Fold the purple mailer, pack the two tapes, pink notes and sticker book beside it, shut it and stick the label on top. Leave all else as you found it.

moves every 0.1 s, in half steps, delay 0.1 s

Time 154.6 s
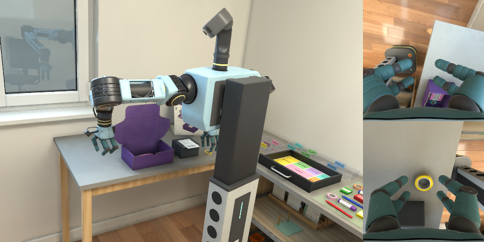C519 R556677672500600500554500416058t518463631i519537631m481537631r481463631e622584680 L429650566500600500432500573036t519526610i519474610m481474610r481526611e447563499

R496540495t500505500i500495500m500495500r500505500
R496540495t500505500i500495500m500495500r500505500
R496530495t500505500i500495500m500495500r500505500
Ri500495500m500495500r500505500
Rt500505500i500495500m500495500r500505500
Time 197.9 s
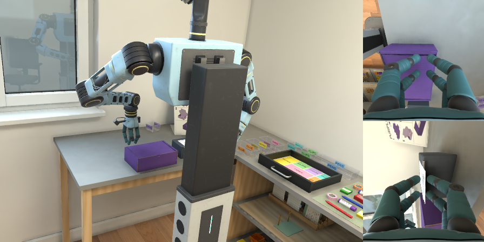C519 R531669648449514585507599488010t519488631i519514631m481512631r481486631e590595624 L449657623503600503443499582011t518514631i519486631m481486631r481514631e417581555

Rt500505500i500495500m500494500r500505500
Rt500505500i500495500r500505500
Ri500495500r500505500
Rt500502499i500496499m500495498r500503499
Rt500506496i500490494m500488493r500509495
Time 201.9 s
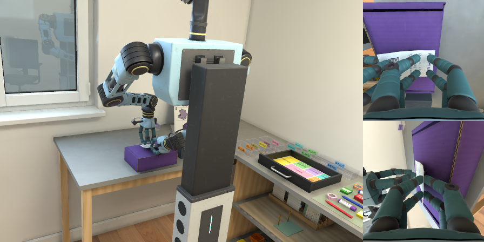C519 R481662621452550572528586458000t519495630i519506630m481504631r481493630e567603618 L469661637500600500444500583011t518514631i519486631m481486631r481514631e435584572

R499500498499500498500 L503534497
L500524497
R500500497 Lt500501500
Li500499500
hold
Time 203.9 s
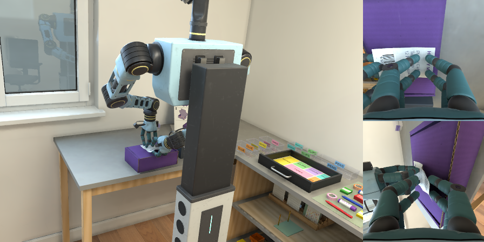C519 R482662620453552571529585457017t519483631i519517631m481521631r481484631e568603618 L470665638500600501444499583010t519511630i519485631m481485631r481511630e438585573

R519498466m500499498 Lt500508503i500500501r500507502
R517498465m500498498 Lt500508503m500501500r500508503
R519498466m500498499 Lt500508502i500503500
R510500481m500498500 Li500503500m500502499r500507502
Rm500498501 Lt500507502i500503500r500507502
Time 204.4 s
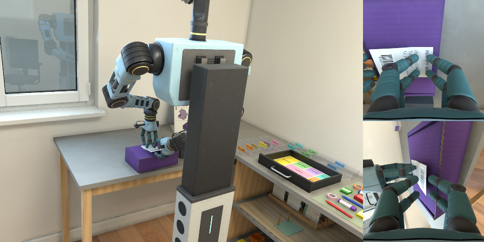C519 R486661614452552571529585457017t519483631i519517631m481519630r481484631e570604616 L471665637500600501444499583014t519514631i519483632m481485632r481513631e438585573

Li500503500
hold
Li500504499
hold
Lt500505502
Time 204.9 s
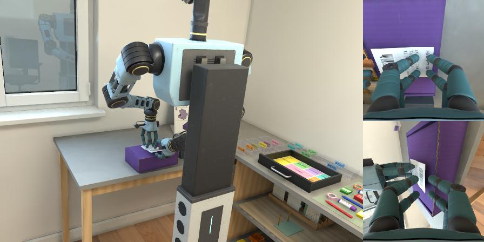C519 R487661613452553570530585457017t519483631i519517631m481517631r481484631e570604616 L471665637499600501444499583014t519515631i519484632m481486631r481514631e438585573

Li500503499
R498502504
R498502507 Lr500508502
Li500499500
hold
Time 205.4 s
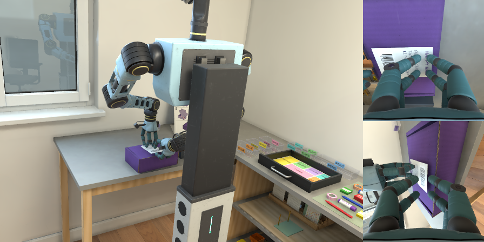C519 R487662613452553570530585457017t519483631i519517631m481517631r481484631e570604616 L471665637499600501444498583009t519513631i519488631m481486631r481513631e438585573

Lt500507503
Li500499500r500508503
Lr500508503
Rt500498500i500502500m500502500r500498500 Lt500508503
R517498486499498498500t500486500i500514500m500514500r500486500 L499506493499496498500
R546494464495496497500t500475500i500526500m500526500r500474500 L503490487499492498500r500509503
R574480454489494493500t500477500 L514484470499492498500
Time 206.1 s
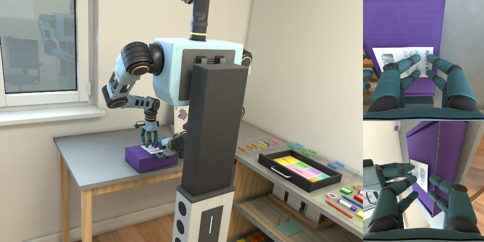C519 R488662612452553570530585456030t519476631i519522631m481522631r481478631e570604616 L471665637499600501443498582012t519515632i519487631m481486631r481515632e438585573

R594460460485494489500 L530486449499494498500r500505501
R607438475480496485500 L538500442t500497499r500496499
R617418496475498482500r500497500 L531518453t500494498r500493498
R597426507477500482500 L521526472
R560452510485500489500 Lt500496498
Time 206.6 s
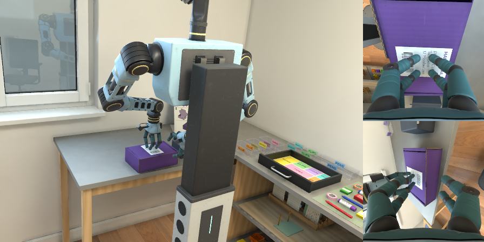C519 R508651607455566560539575446069t519457631i519542631m481542631r481458631e587598621 L476665629499600501441499580014t519516632i519487631m481486631r481517632e435587568

L507504489r500497499
L509488482
L518482469t500499500
L530484454
L531502453
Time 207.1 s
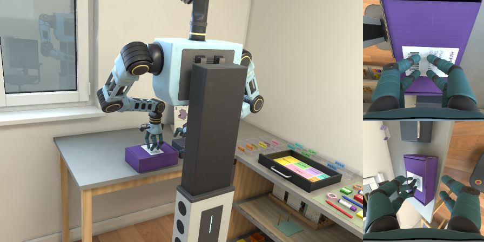C519 R513647608458571557542571443069t519457631i519542631m481542631r481458631e594593624 L479663625500600501441499580011t519514631i519487631m481486631r481514631e434588566

L525520464
L513526478
hold
L503510495r500501500
hold
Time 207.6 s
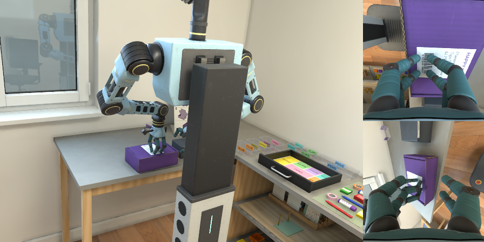C519 R513647608458571557542571443069t519457631i519542631m481542631r481458631e594593624 L482666620499600501441499580011t519514631i519487631m481486631r481513631e435590564

hold
Lt500500501
Lr500500501
R503498497e495500507
R503498495e495500504
hold
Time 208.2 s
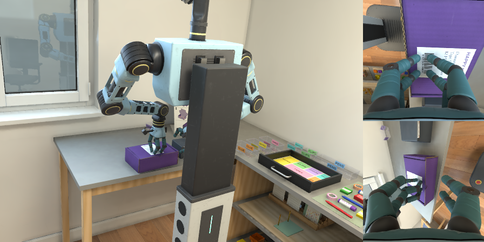C519 R513647608458571557542571443069t519457631i519542631m481542631r481458631e594593625 L482666620499600501441498580011t519514631i519487631m481486631r481514631e435590564

hold
R502500499 Lr500501501
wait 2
L496480493t499513500i500489500m500489500r500513500
L488450489497502497500t499525500i500477500m500477500r500528500
L468428477499502498500t500533498i500472500m500472500r500534498
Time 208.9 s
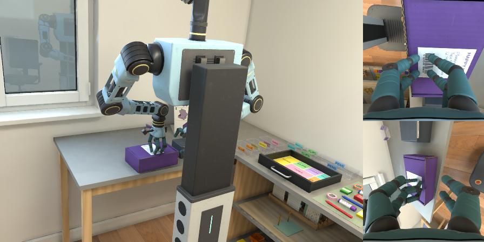C519 R514647608458571557542571443069t519457631i519542631m481542631r481458631e593593625 L482664620499600501441499581021t518520632i519483631m481482631r481519631e435590564

L448424460t500520499m500479500r500521499
L428430443t501508500r500509500
L414438431
L406442425r500499500
L408446428t500499500
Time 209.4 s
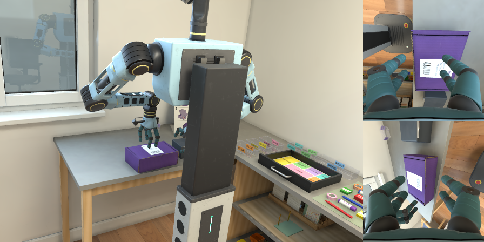C519 R514647608458571557542571443069t519457631i519542631m481542631r481458631e593593625 L470650610500600501441499581069t519543631i519458631m481458631r481544631e421585555

L432460447
hold
hold
hold
hold
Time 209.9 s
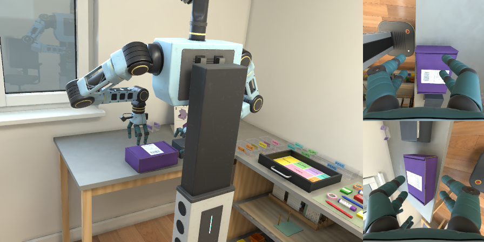C519 R513647608458571557542571443069t519457631i519542631m481542631r481458631e593593625 L460644602500600501441499581069t519543631i519458631m481458631r481543631e411579544

hold
hold
L500500497
hold
hold
hold
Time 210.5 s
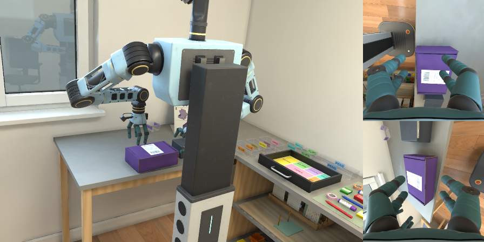C519 R514647608458571557542571443069t519457631i519542631m481542631r481458631e593593625 L460644602500600500441499581069t519543631i519458631m481458631r481543631e411579544

hold
hold
hold
hold
hold
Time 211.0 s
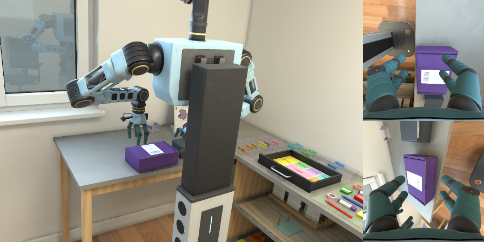C519 R514647608458571557542571443069t519457631i519542631m481542631r481458631e593593625 L460644602500600500441500581069t519543631i519458631m481458631r481543631e411579544

done
